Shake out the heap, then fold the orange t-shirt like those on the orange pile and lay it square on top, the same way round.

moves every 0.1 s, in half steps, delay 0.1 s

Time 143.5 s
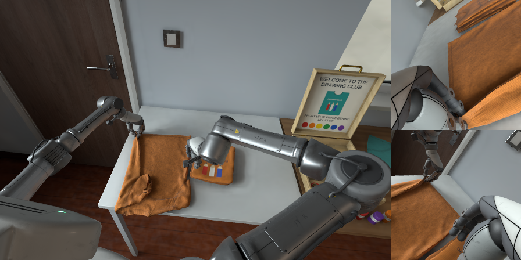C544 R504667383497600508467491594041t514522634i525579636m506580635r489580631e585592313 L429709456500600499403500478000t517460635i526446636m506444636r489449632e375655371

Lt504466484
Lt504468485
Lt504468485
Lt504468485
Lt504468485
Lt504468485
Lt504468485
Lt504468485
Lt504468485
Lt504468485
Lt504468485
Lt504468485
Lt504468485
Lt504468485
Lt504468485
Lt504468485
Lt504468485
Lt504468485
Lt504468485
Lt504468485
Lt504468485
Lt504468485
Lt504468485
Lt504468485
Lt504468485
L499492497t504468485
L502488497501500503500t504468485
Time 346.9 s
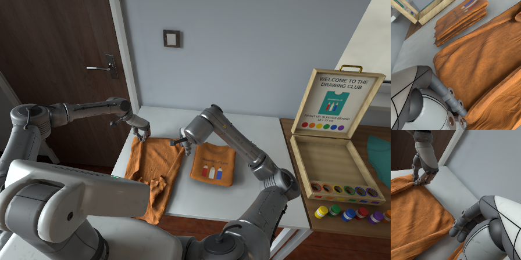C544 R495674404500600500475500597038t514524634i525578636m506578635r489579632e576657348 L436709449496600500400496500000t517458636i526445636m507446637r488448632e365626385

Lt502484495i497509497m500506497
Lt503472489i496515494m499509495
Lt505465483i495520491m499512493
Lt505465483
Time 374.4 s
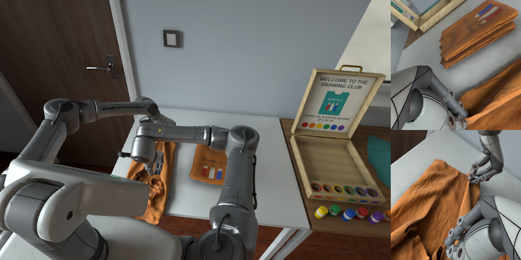C544 R460695387496598481522520596000t517543633i526559636m505560636r489559631e543632373 L470706447496600500400496500000t517459635i526446636m509446637r488448632e389624392

R503498488512502495500i499511499m501509499r500512500 Lt505464483
R506498482514502496500t499496500 Lt505464483
R509498480514504496500i499504500m500504500 Lt505464483
R510498478514504496500e495488504 Lt505464483
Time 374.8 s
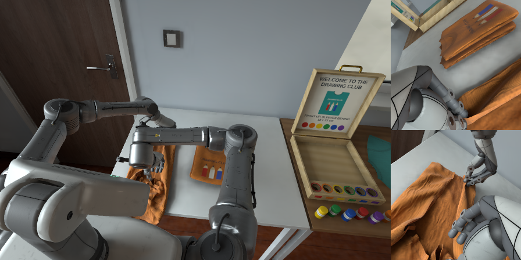C544 R461695385497599489523511597035t514525633i525576636m506575636r489576631e542631373 L470706447496600500400496500000t517459635i526446636m509446637r488448632e389624392

R511500477514502496500i500499499m500500499e492480505 Lt505464483
R512502475512502495500e488480505 Lt505464483
R512506475508502498500e492474505 Lt505464483
R512512475e494474503 Lt505464483
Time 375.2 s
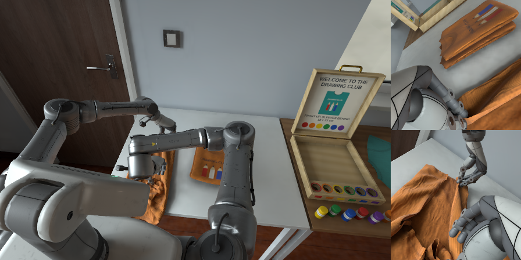C544 R464696381500600499526501597035t514525634i525576635m506576635r489577631e539626374 L470706447496600500400496500000t517459635i526446636m509446637r488448632e389624392

R511514481e499482502 Lt505464483
R509512484 Lt505464483
Lt505464483
R503500495 Lt505464483
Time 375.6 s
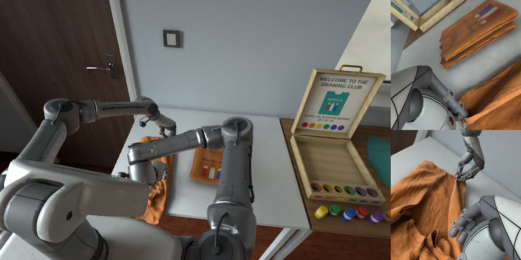C544 R465698377500600500526500597035t514525634i525576635m506576635r489577631e538624374 L470706447496600500400496500000t517459635i526446636m509446637r488448632e389624392

Lt505464483
Lt505464483
Lt505464483
R501508498 Lt505464483
R501522498 Lt505464483
R499530497 Lt505464483
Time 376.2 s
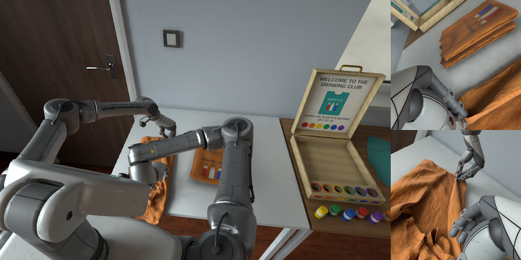C544 R466700377500600500526500597035t514525634i525576635m506576635r489577631e538625374 L470706447496600500400496500000t517459635i526446636m509446637r488448632e389624392

R499530497 Lt505464483
R499530497501500498500 Lt505464483
R501528498 Lt505464483
R502520497 Lt505464483
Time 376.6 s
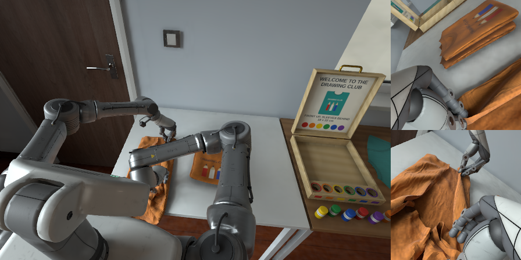C544 R465706377501600500526500597035t514525634i525576635m506576635r489577631e537630374 L470706447496600500400496500000t517459635i526446636m509446637r488448632e389624392

Lt505464483
Lt505464483
Lt505464483
Rr500499500 Lt505464483
Rt501504500i500497500m500496500r500495500 Lt505464483
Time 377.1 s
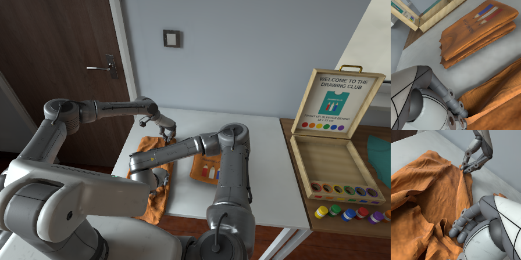C544 R466708377501600500526500597035t514525634i525576635m506576635r489577631e537630374 L470706447496600500400496500000t517459635i526446636m509446637r488448632e389624392

R500498500i500496500 Lt505464483
Rt501504500m500496500r500495500 Lt505464483
Rt501504500i500496500m500496500r500495500 Lt505464483
Ri500496500m500496500r500495500 Lt505464483
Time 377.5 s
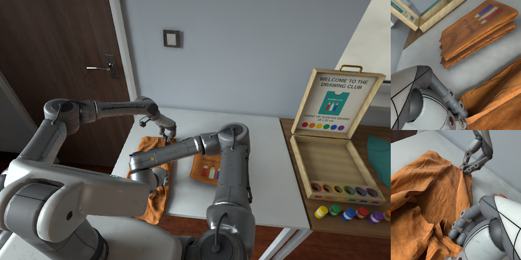C544 R466708377501600500526500597027t515529634i525572635m506572635r489571631e537630374 L470706447496600500400496500000t517459635i526446636m509446637r488448632e389624392

Rt500503500m500496500r500495500 Lt505464483
Rt500503500i500496500m501496500r500495500 Lt505464483
Rt501503500i500496500m501496500r500495500 Lt505464483
Rt501504500i500496500m500496500r500494500 Lt505464483
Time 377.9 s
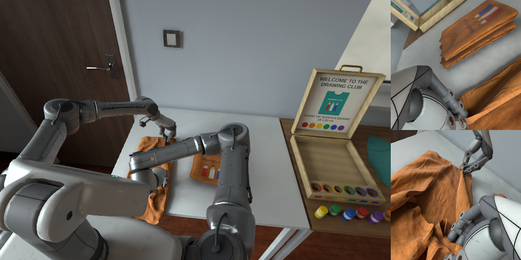C544 R466708377501600500526500597018t516533634i525567635m507566635r489565632e537630374 L470706447496600500400496500000t517459635i526446636m509446637r488448632e389624392

Ri500496500m500496500r500494500 Lt505464483
Rt501504500i500496500m500495500r500494500 Lt505464483
Rt501504500i500496500m500495500r500494500 Lt505464483
Ri500496500m500495500r500494500 Lt505464483
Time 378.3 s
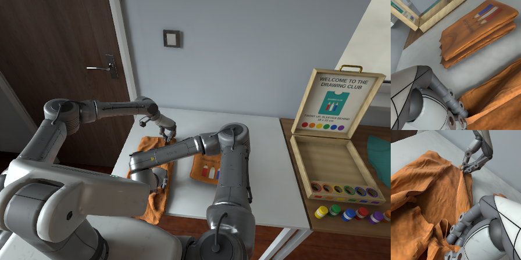C544 R466708377501600500526500597009t516537634i525562635m507561635r489558632e537630374 L470706447496600500400496500000t517459635i526446636m509446637r488448632e389624392

Rt501504500i500496500m500495500r500495500 Lt505464483
Rt501504500i500495500m500495500 Lt505464483
Rt501505500i500495500m500494500 Lt505464483
Rt501506500i500495500m500494499 Lt505464483
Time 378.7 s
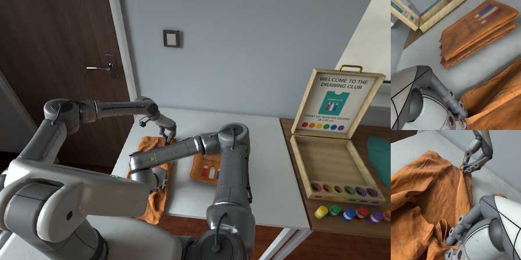C544 R466708377501600500526500597002t517539635i525558636m507557636r489552632e537630374 L470706447496600500400496500000t517459635i526446636m509446637r488448632e389624392

Rt501507500i499494499 Lt505464483
Rt501507498i499496499 Lt505464483
Rt502520493i497489496m499491496 Lt505464483
Rt504531487i496483493m498488494 Lt505464483
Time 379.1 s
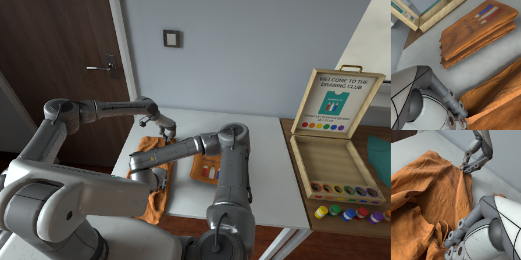C544 R466708377501600500526500597000t517539636i525555636m507555637r489552632e537630374 L470706447496600500400496500000t517459635i526446636m509446637r488448632e389624392

Rt505537483i495481491m498487493 Lt505464483
Rt505536483 Lt505464483
Rt505536483i500479491 Lt505464483
R502500501t504534484 Lt505464483
